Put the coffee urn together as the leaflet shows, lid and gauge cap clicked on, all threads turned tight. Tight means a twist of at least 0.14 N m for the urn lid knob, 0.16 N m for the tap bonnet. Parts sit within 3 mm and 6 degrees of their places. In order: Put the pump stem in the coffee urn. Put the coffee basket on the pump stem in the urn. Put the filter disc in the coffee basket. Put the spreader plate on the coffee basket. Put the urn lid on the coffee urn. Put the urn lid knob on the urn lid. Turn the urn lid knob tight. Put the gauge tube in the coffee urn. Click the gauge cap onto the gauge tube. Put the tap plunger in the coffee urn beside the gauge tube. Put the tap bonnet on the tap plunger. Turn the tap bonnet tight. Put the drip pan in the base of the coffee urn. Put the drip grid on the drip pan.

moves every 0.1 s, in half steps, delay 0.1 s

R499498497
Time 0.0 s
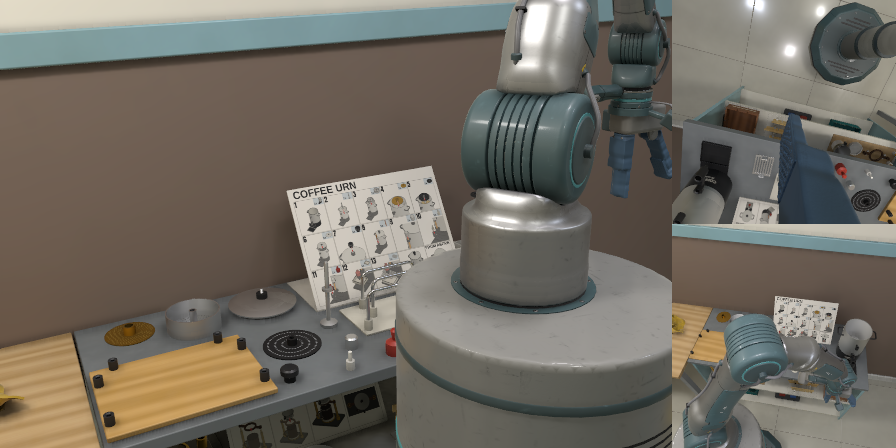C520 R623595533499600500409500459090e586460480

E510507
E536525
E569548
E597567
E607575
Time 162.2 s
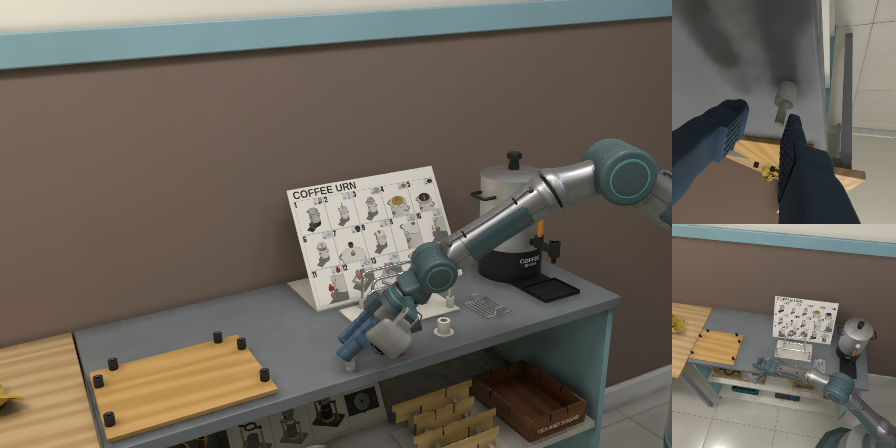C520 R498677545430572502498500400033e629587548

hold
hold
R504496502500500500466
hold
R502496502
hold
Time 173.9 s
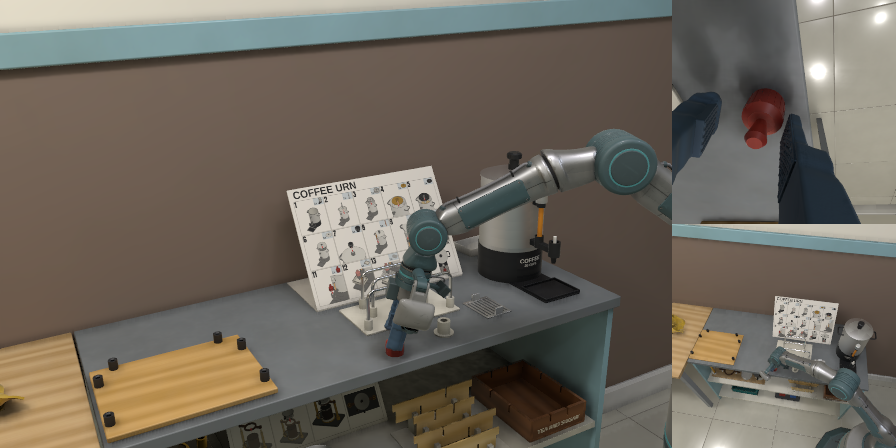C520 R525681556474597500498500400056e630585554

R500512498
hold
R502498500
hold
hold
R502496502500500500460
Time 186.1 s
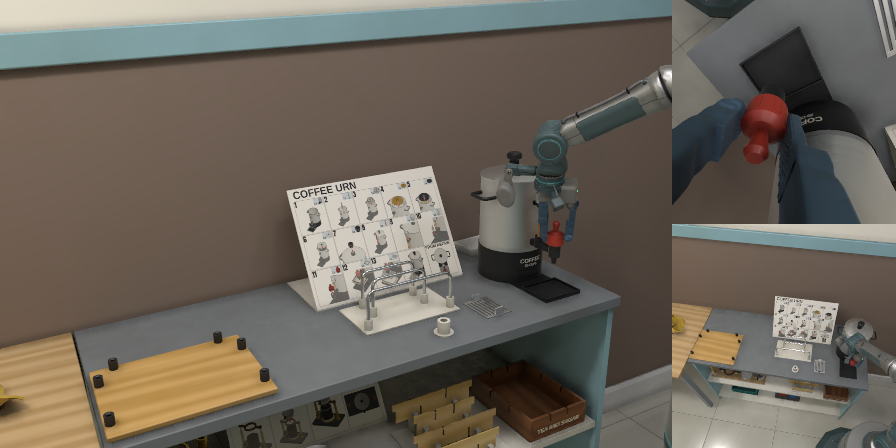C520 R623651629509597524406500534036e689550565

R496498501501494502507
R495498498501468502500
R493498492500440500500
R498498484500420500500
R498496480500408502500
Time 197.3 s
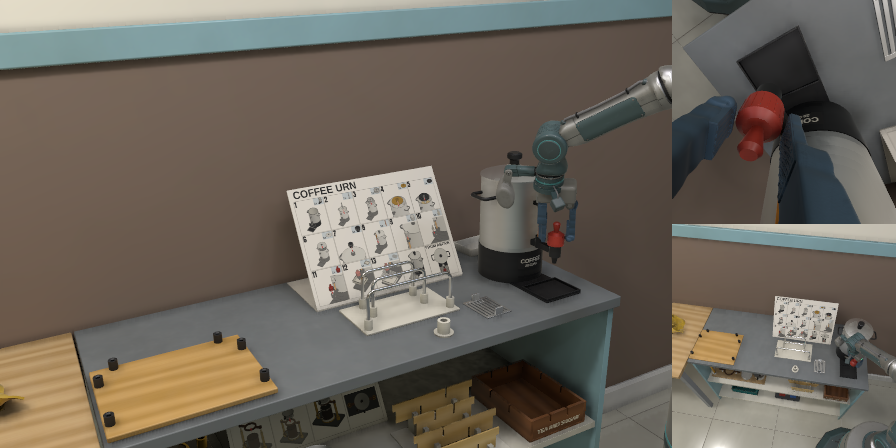C520 R622651628505597525402500518043e692549564

R498496482500408500500
R501498482500404500500
R505498481498404500500
R508498482498404499500
R511498483500404500500
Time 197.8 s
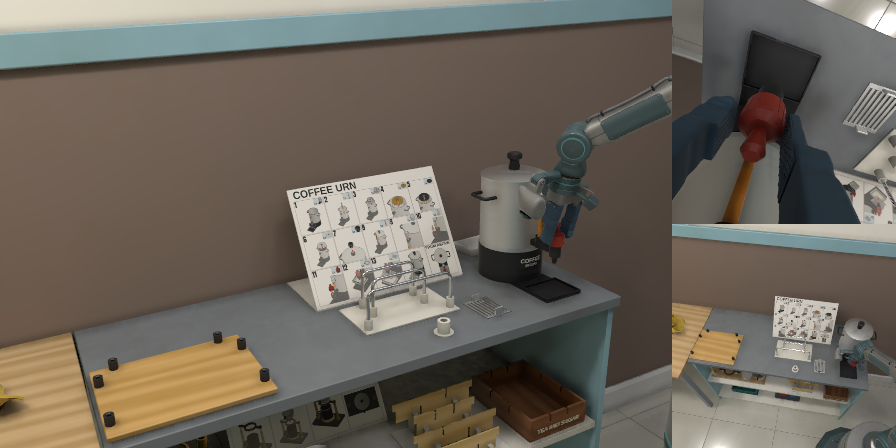C520 R622651623484597520422500437043e701547559

R513498484500404500500
R515498487499408498500
R515498491499420498500
R512498492500436500500
R507498495500462500500
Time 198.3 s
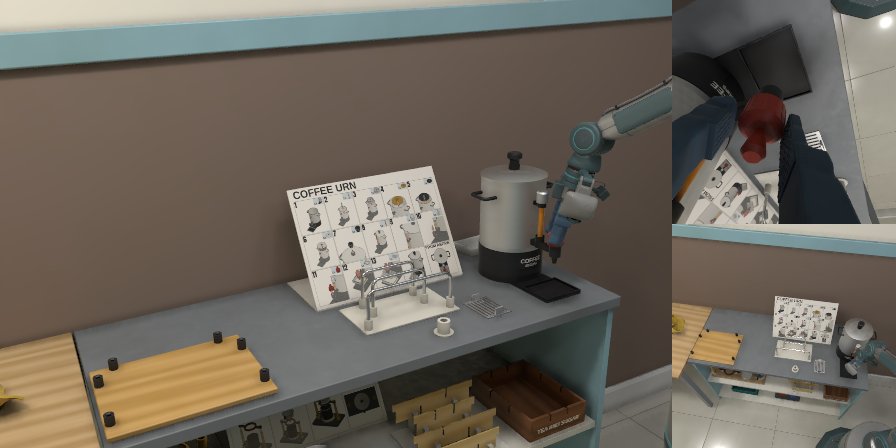C520 R625651621474597502493500400043e702547560

hold
hold
hold
R502498500500500500460
R502496502500504500460
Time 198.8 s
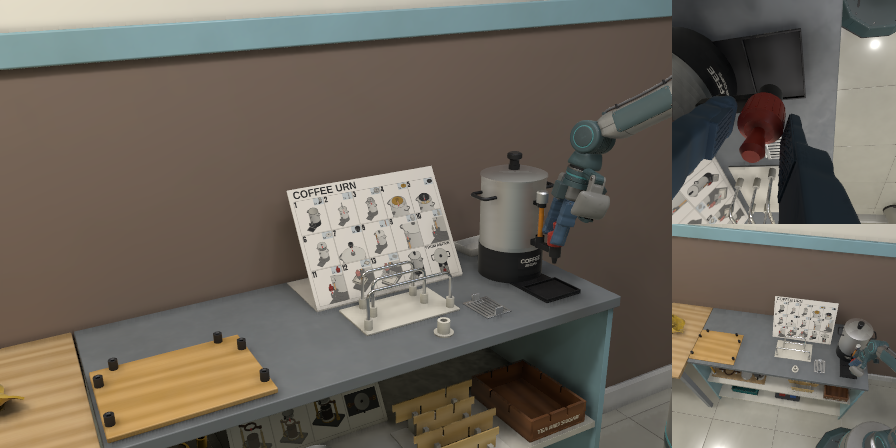C520 R626651620474597499504500400043e702547560

R498496506500530500460
R492498506500560500462
R490498507502580500500
R490498510500588502500
R491496512501592502500
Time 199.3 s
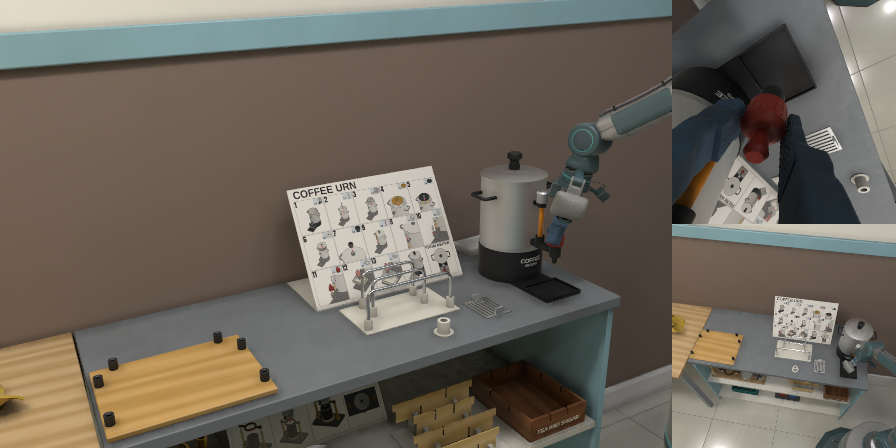C520 R624651622477597510458500409037e702547559

R494496513501594502500
R497496515501596502500
R499496517502596501500
R502496517503596502500
R503498516504596501500
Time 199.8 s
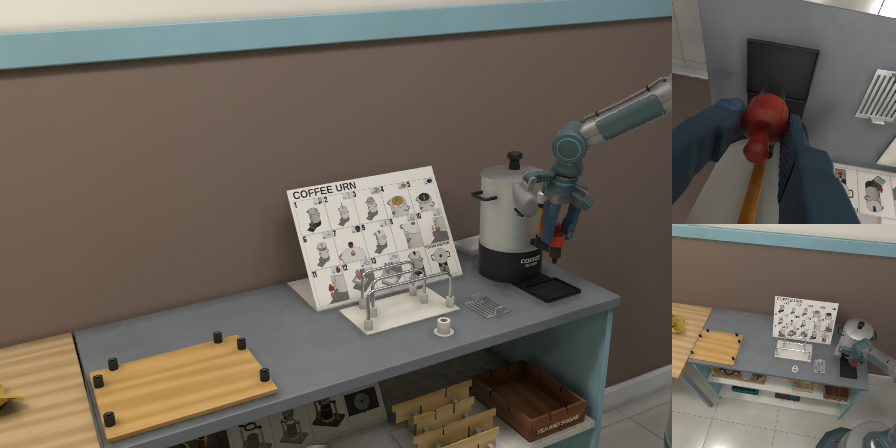C520 R623651627497597524401500485036e695548562

R506498513502582500500
R506498510502564502500
R505496505502538502500
hold
hold
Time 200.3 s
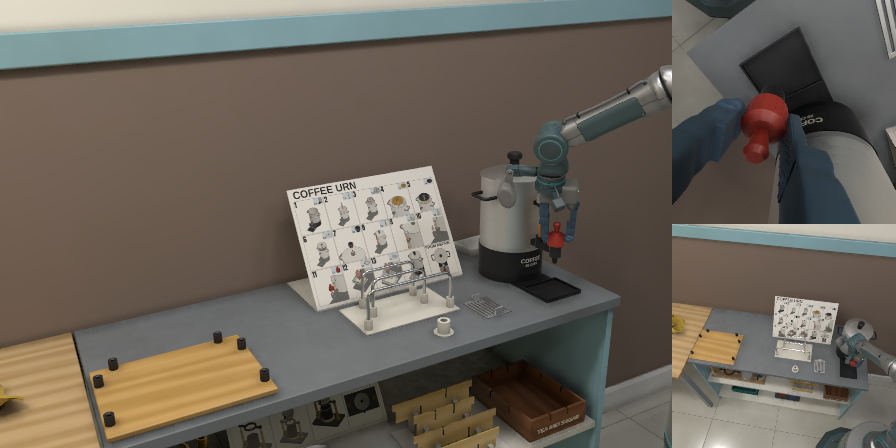C520 R624651629509597524406501534036e690549565

R498498501501500502510
R498498501500494500507
R496498495500468500500
R496496489500440500500
R498496482500420502500
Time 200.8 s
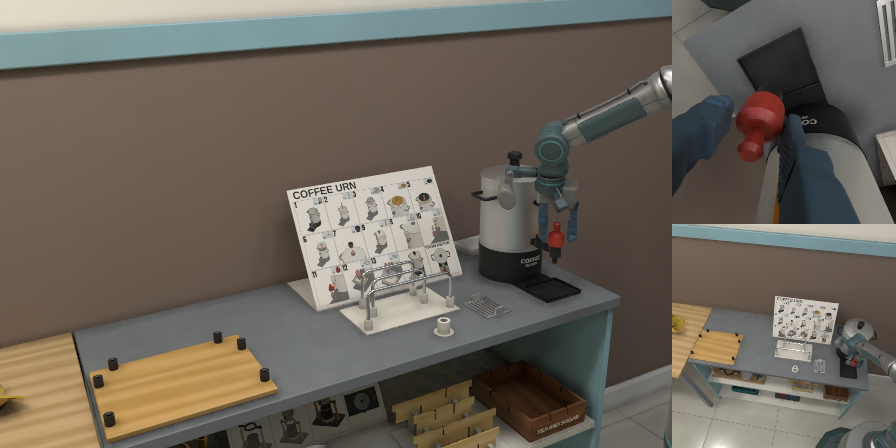C520 R623652628505597525402501518044e690549565

R500498482500408502500
R503498480500404500500
R504496481498404500500
R505496483498406499500
R510498485500408500500
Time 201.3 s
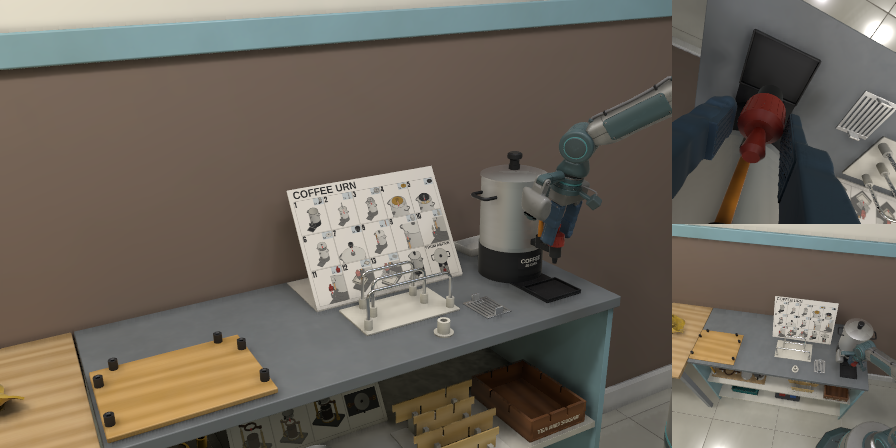C520 R623651623482597518428500431044e701547559

R512498484500408500500
R517498485499408498500
R515498490499418498500
R513498494500434500500
R507498495500460500500
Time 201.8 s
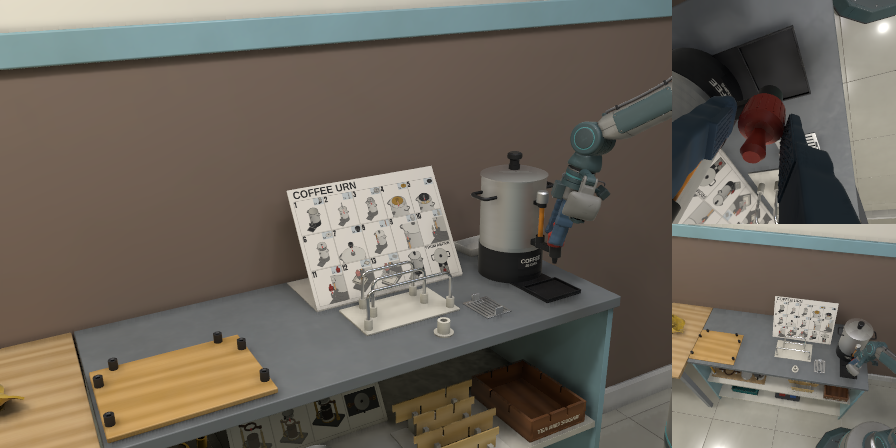C520 R626651621474597500497500400044e702547560

R504498496500484500500
hold
hold
R502498502500502500460
R502498504500506500460
R498498504500530500460
